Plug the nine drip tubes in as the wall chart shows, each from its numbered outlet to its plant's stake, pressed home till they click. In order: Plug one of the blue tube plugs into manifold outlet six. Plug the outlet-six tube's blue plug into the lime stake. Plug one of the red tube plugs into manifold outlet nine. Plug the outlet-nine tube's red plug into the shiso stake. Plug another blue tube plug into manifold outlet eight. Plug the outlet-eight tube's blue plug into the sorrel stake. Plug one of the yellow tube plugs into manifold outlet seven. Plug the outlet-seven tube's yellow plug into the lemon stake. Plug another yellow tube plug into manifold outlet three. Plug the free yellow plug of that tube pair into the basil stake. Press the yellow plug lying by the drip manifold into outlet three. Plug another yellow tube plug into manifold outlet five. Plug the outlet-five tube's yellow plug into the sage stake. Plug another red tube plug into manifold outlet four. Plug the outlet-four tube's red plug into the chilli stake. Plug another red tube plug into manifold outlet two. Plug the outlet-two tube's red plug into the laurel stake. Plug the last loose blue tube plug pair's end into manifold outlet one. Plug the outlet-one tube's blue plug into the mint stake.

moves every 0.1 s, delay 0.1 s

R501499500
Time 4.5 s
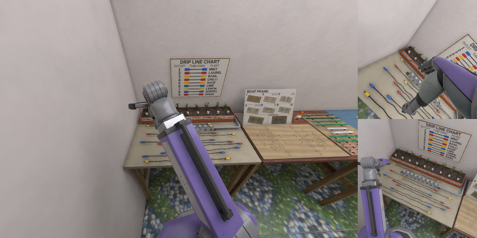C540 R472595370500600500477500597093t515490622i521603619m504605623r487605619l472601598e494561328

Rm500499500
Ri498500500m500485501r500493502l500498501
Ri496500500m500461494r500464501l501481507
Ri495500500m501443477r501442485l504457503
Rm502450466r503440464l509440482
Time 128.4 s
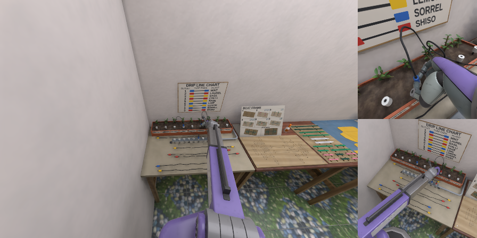C540 R553700461442573535566518573000t518536604i519558603m507532570r492529563l483531556e560655397

hold
R499502500
R499498500i504481486r499500499
R499497500t501517490i502487491m500500503r499500503l501500503
Rt500503497i500500499m500502507r500499506l500501507
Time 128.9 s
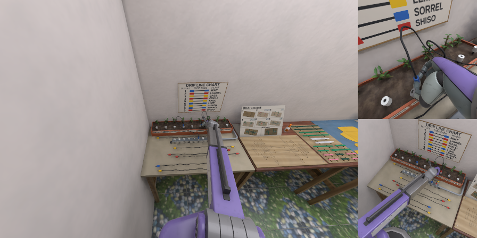C540 R553700461442574535566518573000t518536605i519558603m507532570r492529563l483531556e560655397

Rt499493498i498510502m500504512r499501508l500500508
Rt499490500i498512503m500504510r500501506l499501512
Rt500489500i498511502m500502506r500501504
Rt500494501i499504501m499501503r500501503
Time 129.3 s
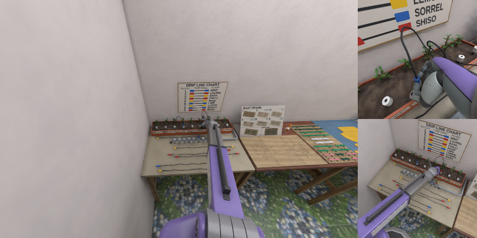C540 R552700461442574535566518572005t517531603i518566605m507536581r492529572l483531564e560654397

Rt500499500i499500500m499500504r499501503
Rt500501500
Ri500499500m500500502r500501502
Rm500500501
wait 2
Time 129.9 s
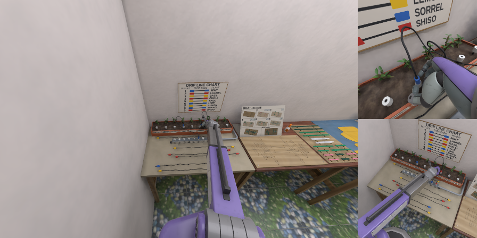C540 R552700461442574535566518572012t517526604i517570606m506536587r492531578l482532570e560654397

R503489497500499500500
R507477495500498499500t500498500i500501500
R508463492500495498500t500497500i500502500
R505454489501492497500
R494451483501489496500
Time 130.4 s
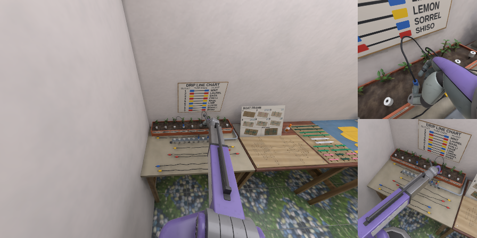C540 R554690459442575532564517575015t517524604i517571606m506536587r492531578l482532570e563644395

R481455477500488496500
R468464471500488496500
R461473467500488496500
R456483465500488496500
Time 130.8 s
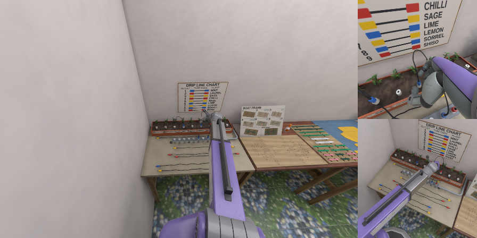C540 R548676451442578525554514583016t517523604i517572606m506536587r492531578l482532570e559633389

R455490464500488496500
R454495463500487496500
R455499463500487496500
R455503464500488496500
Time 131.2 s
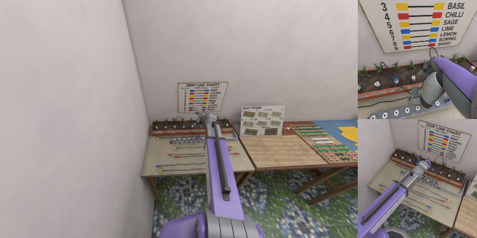C540 R531671437444581516541510591016t517523604i517572606m506536587r492531578l482532570e548628378

R455508464500488496500
R455513464500487496500
R458519466500488496500
R461527468500488496500
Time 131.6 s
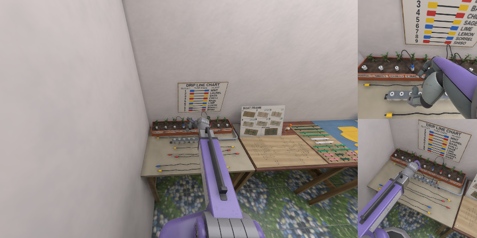C540 R514674424447585508527508596016t517523604i517572606m506536587r492531578l482532570e536630367

R465535472500488496500
R472543477500487496500
R478548482500488496500
R484551488500488496500
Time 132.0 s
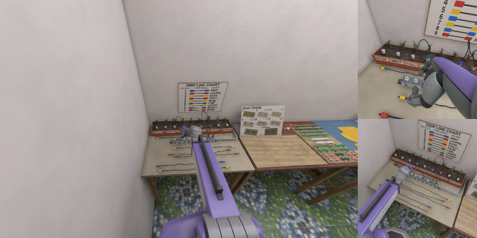C540 R500687412452588500511506599016t517523604i517572606m506536587r492531578l482532570e526639360

R489551492500489496500
R493545495499491497500
R496537497500493498500
R498527498
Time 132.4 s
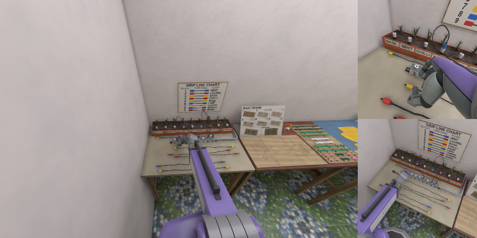C540 R495707409457590493497506600016t517523604i517572606m506536587r492531578l482532570e523654360

R499521499
R500511499
hold
R501500500
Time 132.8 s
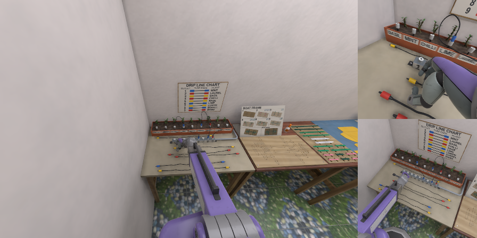C540 R494716408458590492494506600016t517523604i517572606m506536587r492531578l482532570e523662361

hold
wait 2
R497506501
R493514502
R492519502500501499500
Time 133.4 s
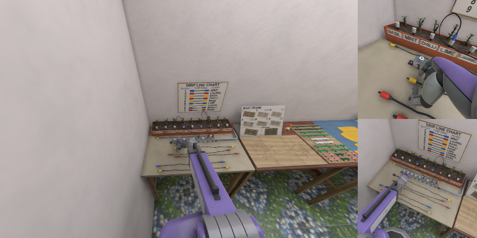C540 R493717409458590492494506600016t517523604i517572606m506536587r492531578l482532570e523662361

R494518501
R497514500
R498511500
R499507500
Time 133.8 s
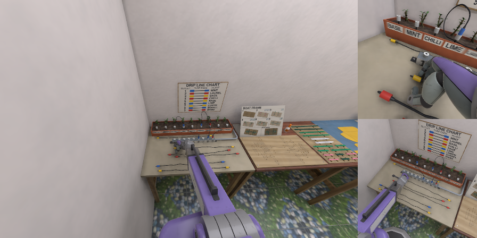C540 R491724409459591493495506600015t517523604i517571606m506536587r492531578l482532570e520668362

hold
Rt500503500i500497501
Rt500505500i500496501
hold
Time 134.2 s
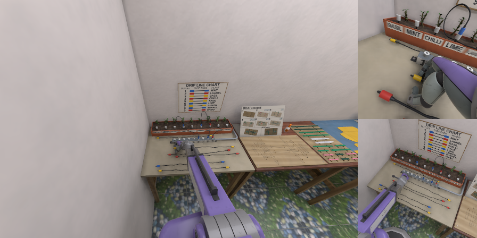C540 R491725410458591494495505600013t517525604i518569604m506536587r492531578l482532570e520669362

Rt500504500i500496501
Ri500496501
Rt500502500
Rt500502500i500496500
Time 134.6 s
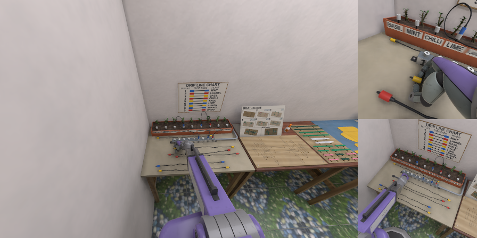C540 R491725410459591493495505600005t517530604i519564604m506536587r492531578l482532570e520669363

Rt500503500i500496500
Rt500504500i500496500
Rt500504500i500496500
Rt500502500i500501501
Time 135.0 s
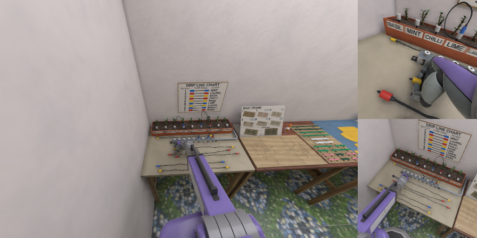C540 R491725409459591492495506600000t517533604i519559604m506536587r492531578l482532570e520669363

Rt501507496i502493496m500499498r500499498l501500499
Rt502516491i503485490m500498496r500499496l501499497
Rt502521486i504480484m500498496l502499496
Rt502520487i503481486m501498496r500499496l502499496
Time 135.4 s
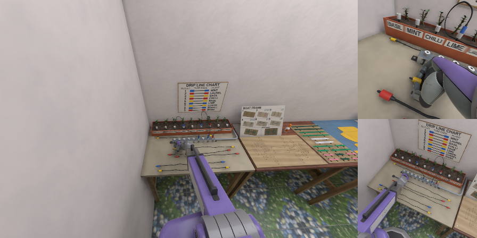C540 R491725409459591492495506600000t518535604i520557602m506534583r492531575l482531568e520669363

Rt502523485i504481486m501498496r500499496l502500496
Rm500499496r500499496l501499496
Rm500499496r500499496l501499496
Rt503522484m500499496r500499496l501499496
